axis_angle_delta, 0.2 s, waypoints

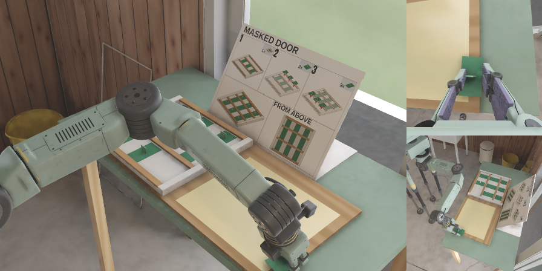R 771 -274 33, 39 21 -90, 22 -97 -13, 34. Camera 273 -821 854, 39 72 -58, 88 -48 -1

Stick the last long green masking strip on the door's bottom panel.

position: 0.2 -1.4 0.1; rotation: 0.86 0.02 -0.51 1.4; gripper: 3.9
